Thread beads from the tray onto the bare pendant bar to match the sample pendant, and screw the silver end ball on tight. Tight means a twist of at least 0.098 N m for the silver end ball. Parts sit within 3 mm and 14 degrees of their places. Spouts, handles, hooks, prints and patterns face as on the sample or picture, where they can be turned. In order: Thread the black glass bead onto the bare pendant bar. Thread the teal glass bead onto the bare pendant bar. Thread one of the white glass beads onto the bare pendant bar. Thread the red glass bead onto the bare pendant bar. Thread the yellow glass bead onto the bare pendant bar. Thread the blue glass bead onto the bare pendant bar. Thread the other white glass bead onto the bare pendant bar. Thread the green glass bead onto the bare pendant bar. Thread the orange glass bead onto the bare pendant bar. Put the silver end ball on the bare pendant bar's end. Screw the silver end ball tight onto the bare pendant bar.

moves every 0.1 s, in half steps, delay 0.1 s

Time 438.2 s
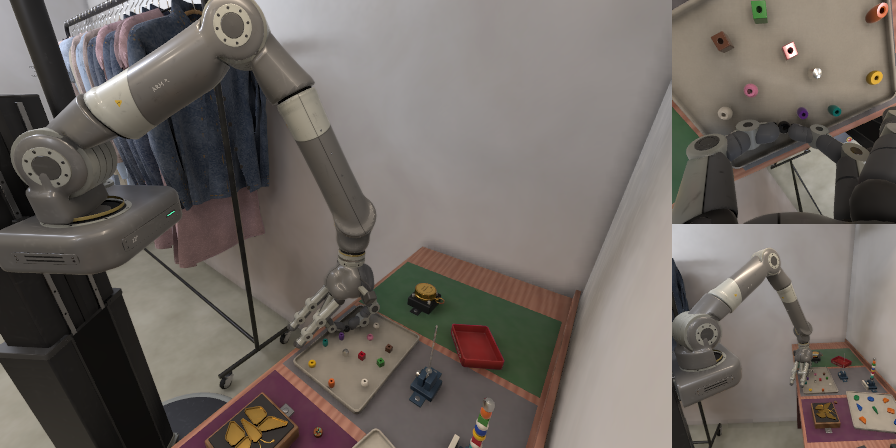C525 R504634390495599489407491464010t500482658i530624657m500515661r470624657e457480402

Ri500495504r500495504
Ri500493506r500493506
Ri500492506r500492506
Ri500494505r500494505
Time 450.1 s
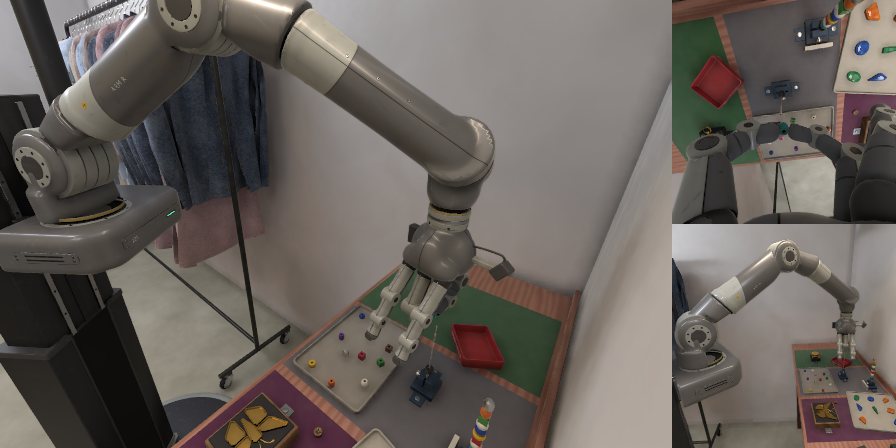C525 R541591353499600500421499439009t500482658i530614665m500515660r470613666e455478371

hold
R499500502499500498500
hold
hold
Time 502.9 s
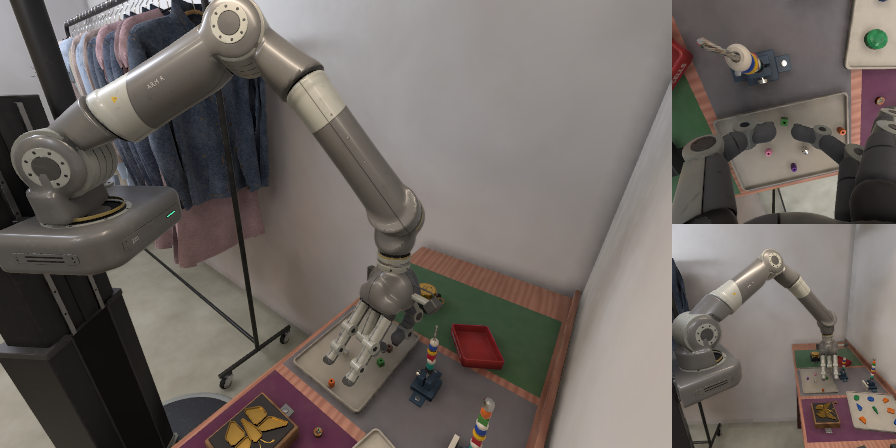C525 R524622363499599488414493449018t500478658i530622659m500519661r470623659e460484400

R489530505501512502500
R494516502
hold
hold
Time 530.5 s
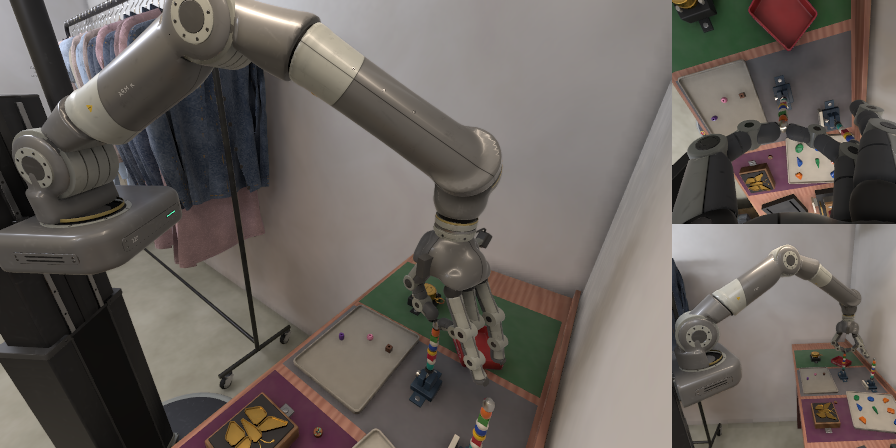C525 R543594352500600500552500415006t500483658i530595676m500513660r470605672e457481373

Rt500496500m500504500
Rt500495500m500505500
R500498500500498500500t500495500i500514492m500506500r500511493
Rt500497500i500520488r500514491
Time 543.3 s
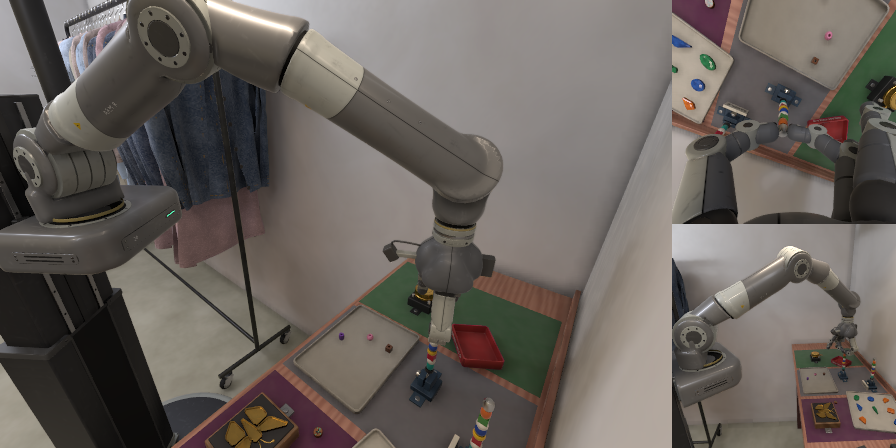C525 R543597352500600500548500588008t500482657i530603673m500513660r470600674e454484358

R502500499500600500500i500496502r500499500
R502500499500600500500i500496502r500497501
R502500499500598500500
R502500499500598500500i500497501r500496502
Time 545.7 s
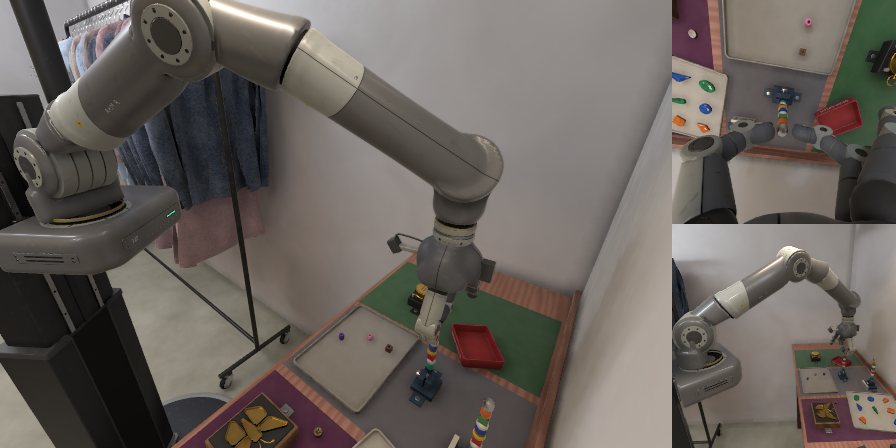C525 R543597353500600500549500587020t500477657i530622659m500520660r470622659e455484359

R500500500500402500500i500502499
R500500500500402500500r500501499
R500500500500402500500
R498500499500402500500t500505500m500495500
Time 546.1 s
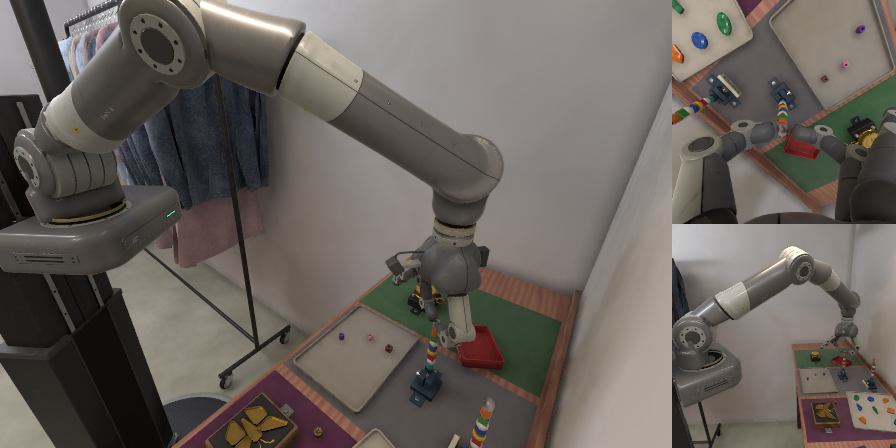C525 R543597353500600500465500594020t500477657i530625657m500520660r470625657e453486353

R498500499500402500500e493510475
R499500498500424500500
R500500500500466500500t500499500m500495500
Rm500499500
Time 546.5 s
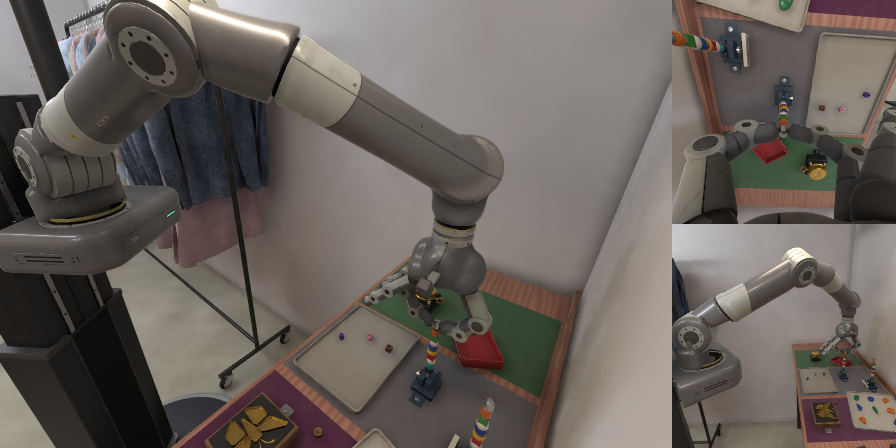C525 R543597352500600500422500563012t500481657i530625657m500516660r470625657e452487350

R501500502500500500500t500502499i500498501m500495497r500497502
Rt500507497i500495505m500490494r500493506
Rt500509495i500493506m500487492r500493506
R500498500500524500500t500508496i500492506r500492506
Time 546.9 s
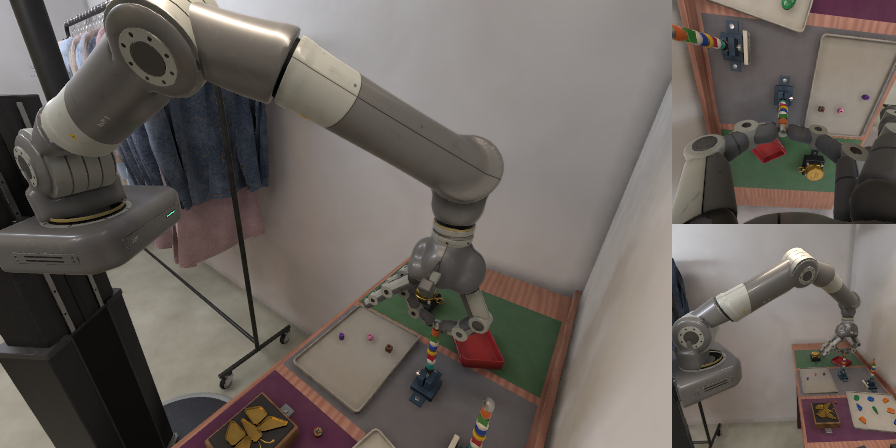C525 R543597352500600500422500562009t500481657i530620661m500514659r470619662e453487350

R501498502500564500500t500509496i500492506m500486493r500492506
R501498502500592500500i500492506r500492506
R502498501500600500500i500492505r500492505
R502500501500600500500i500492505r500492505
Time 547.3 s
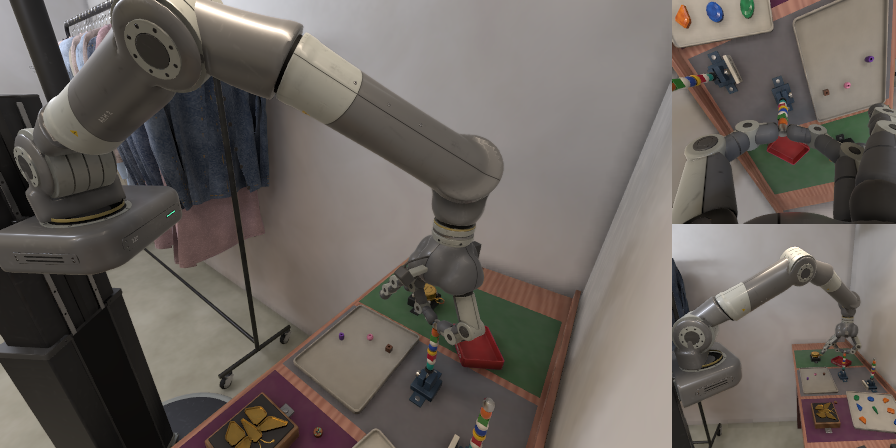C525 R543597352500600500473500596008t500482657i530610668m500513659r470610668e453486353

R502500499500600500500i500492505r500492505
R502500499500598500500i500492505r500492505
R502500499500598500500i500492504r500493504
R502500499500600500500
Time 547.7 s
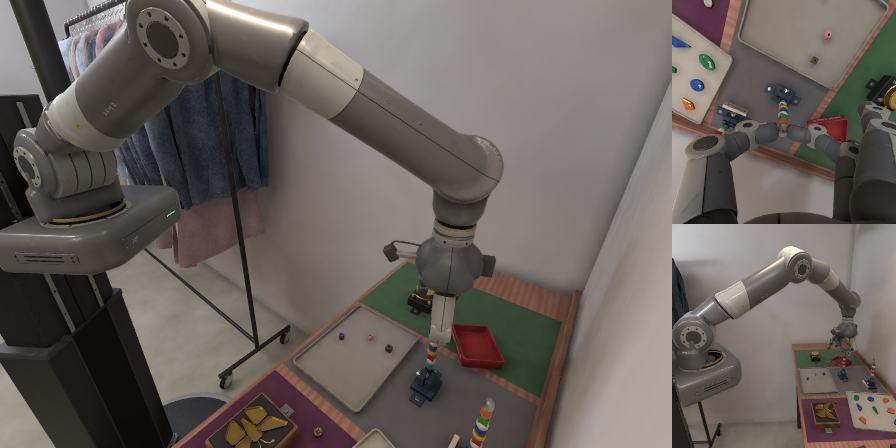C525 R543597352500600500539500592008t500482657i530602673m500513659r470601674e454485357

R502500499500600500500e505498517
R500500500500598500500i500496501r500498501
R500500500500598500500
R500500500501600502500
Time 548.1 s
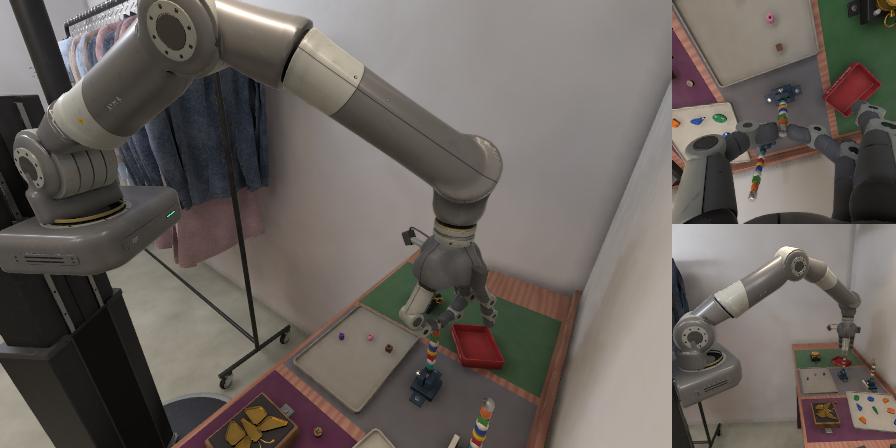C525 R543597352500600500592500538008t500482657i530595676m500513659r470598675e455483362

R500500500500600500500
R499500498500598500500
R499500498500598500500
R500500500500598500500
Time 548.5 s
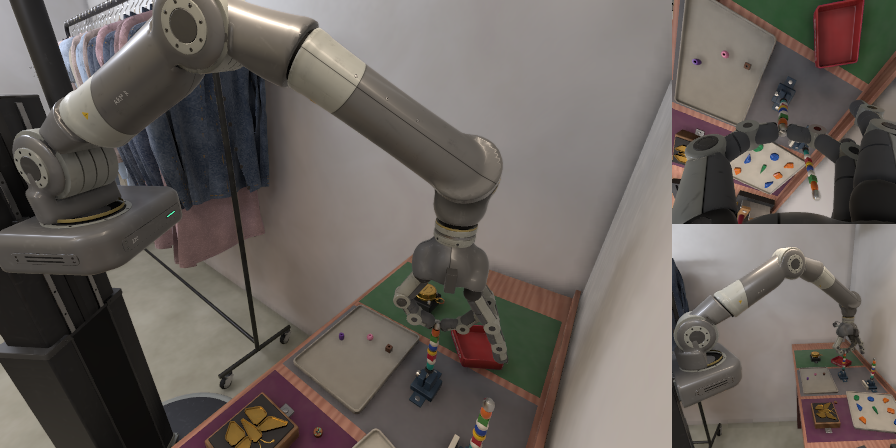C525 R543597352500600500589500454008t500482657i530594676m500513659r470597676e457483369

R500500500500600500500
R500500500500576500500t500504498m500493497
R500500500500532500500t500499500m500499500
R500500500500480500500t500498500m500501500
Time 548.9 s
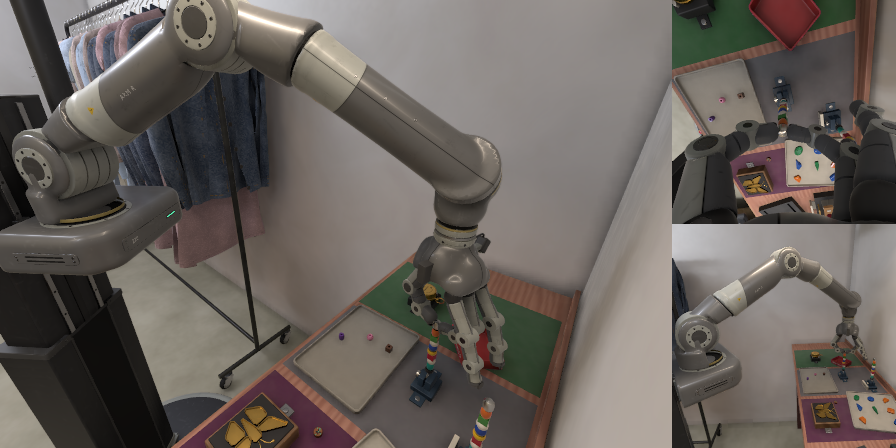C525 R543597352500600500553500415009t500482657i530594676m500514660r470597676e458483373

R500500500500434500500t500497500m500502500
R501500502500408500500t500497499m500503499
R501500502500400500500t500497500i500502499m500504500r500502499
R501500502500400500500t500498500i500504498m500504500r500503498
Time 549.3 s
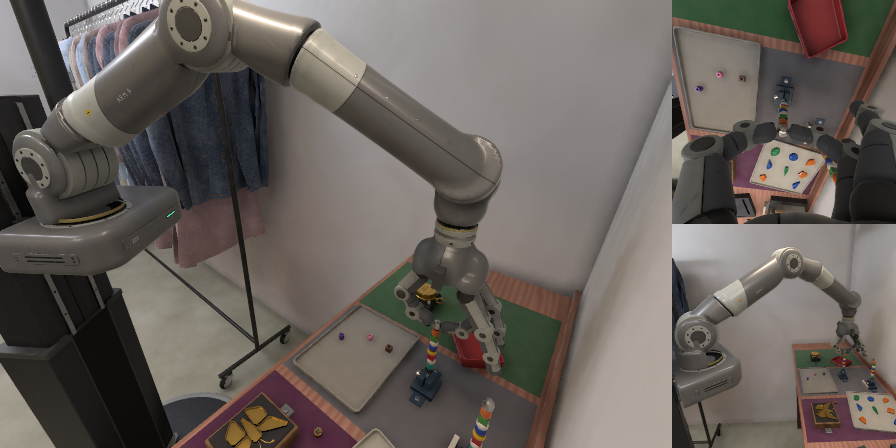C525 R543597352500600500593500462016t500478657i530594676m500517659r470597676e457483368

R500500500500402500500i500514493r500515491
R500500500500402500500t500500501i500522488m500502500r500516490
R500500500500402500500i500520488r500516489
R498500501500402500500i500514490r500514490e494504469
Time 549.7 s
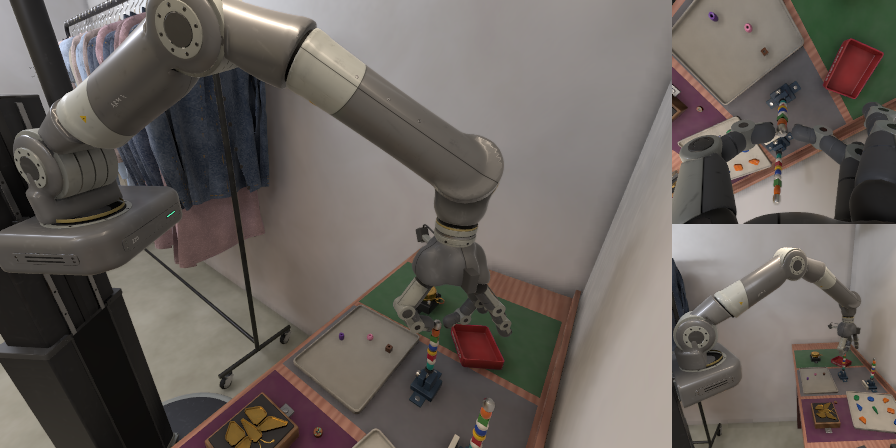C525 R544597352500600500593500537020t500477658i530615665m500520660r470613666e456484363

R498500501500402500500i500509493r500511492
R498500501500400500500i500506495
R499502502500402500500r500502498
R501500502500402500500i500502498
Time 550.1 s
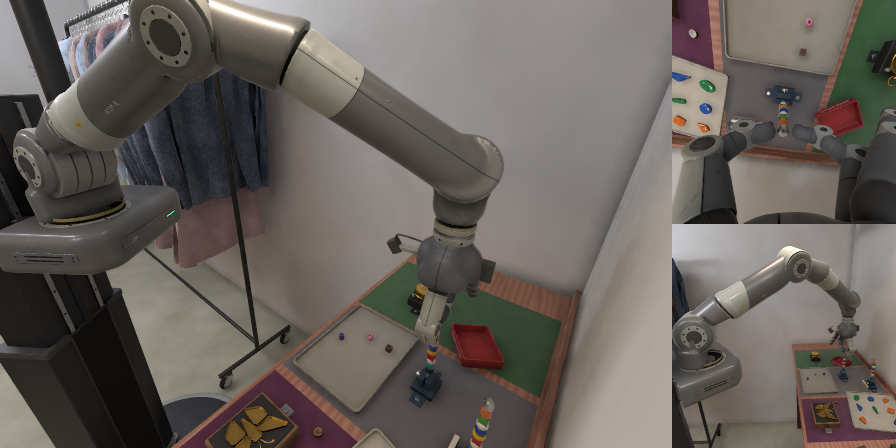C525 R543597353500600500540500592020t500477658i530623658m500520660r470624658e454485357

R499498498500402500500r500501499
R498500499500402500500
R498502501500402500500
R498500501500402500500t500505500m500495500
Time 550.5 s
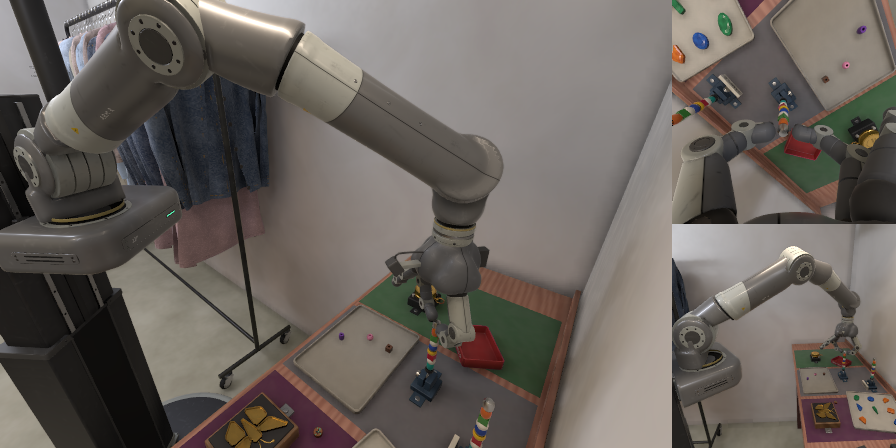C525 R543597353500600500465500594020t500477658i530625657m500520660r470624657e453486353

R499500498500402500500
R500500500500424500500t500505500
R500500500500466500500t500499500m500495500
Rt500499500m500499500
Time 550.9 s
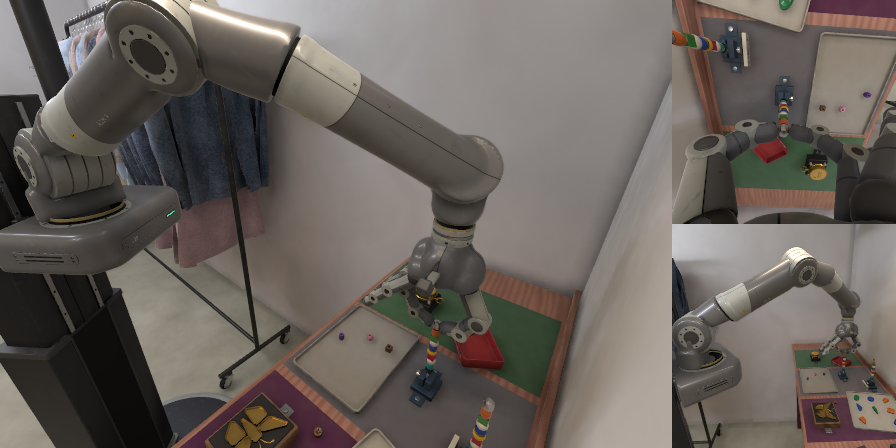C525 R543597352500600500422500562012t500481658i530625657m500516660r470624657e452487350

R501500502500500500500t500503498i500497503m500494497r500497502
Rt500507496i500493506m500490494r500493506
R500500500t500509495i500493506m500487492r500492506
R501498502500524500500i500492506r500492506
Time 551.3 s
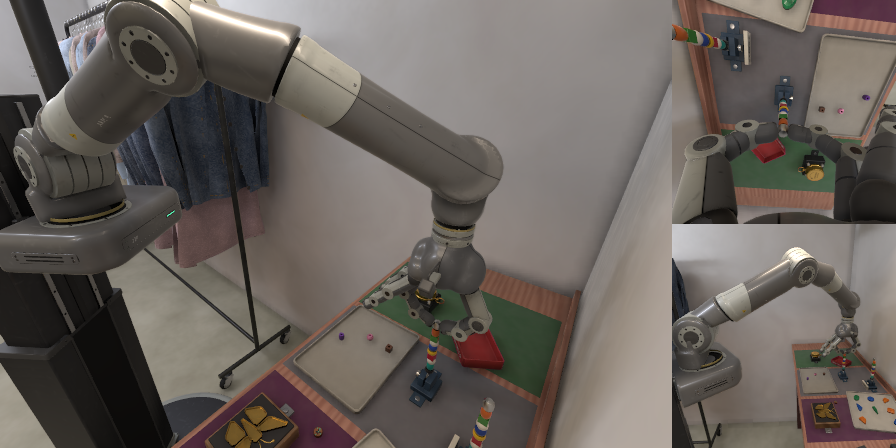C525 R543597352500600500422500562009t500482657i530619662m500514659r470619662e453487350

R501498502500566500500t500509496i500492506m500486493r500492506
R501498502500592500500i500492506r500492505
R501498502500598500500i500492505r500492505e504494515
R502498501500600500500i500492505r500492505
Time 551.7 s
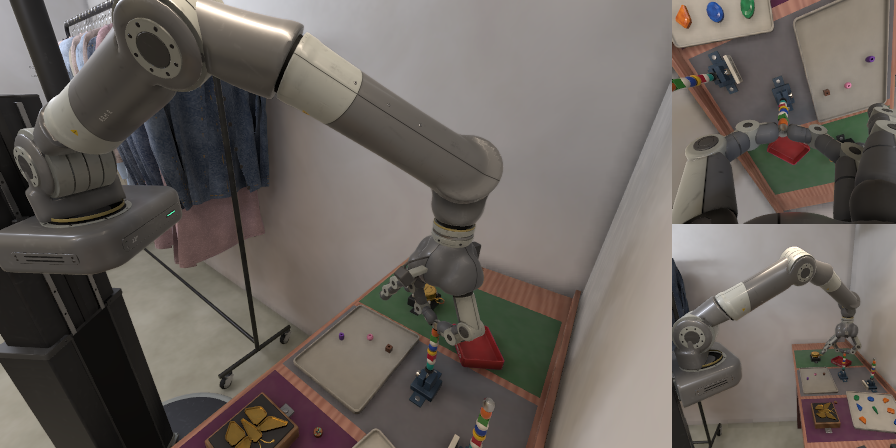C525 R543597352500600500472500596008t500482657i530610668m500513659r470609669e453486353

R502500501500600500500i500492505r500492505
R502500499500598500500i500492505r500492505
R502498499500600500500i500493504r500491504
R502498499500600500500
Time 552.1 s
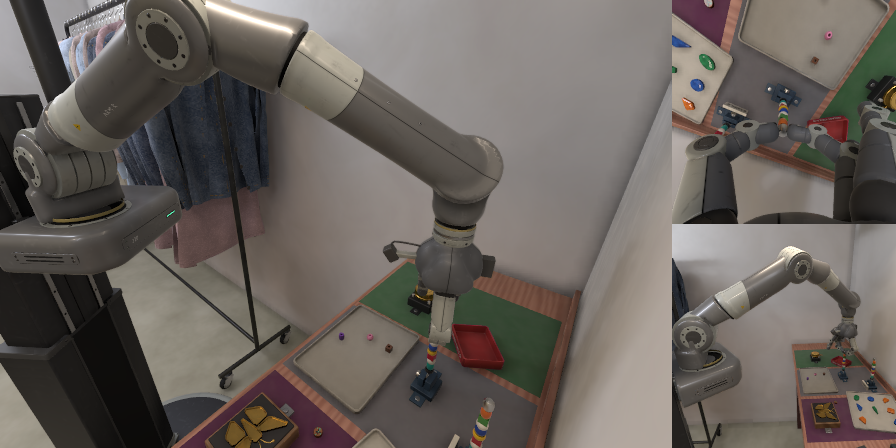C525 R543597352500600500548500588008t500482657i530601674m500513659r470599674e455484358

R502500499500598500500
R502500499500598500500
R502500499500600500500
R502500499500600500500
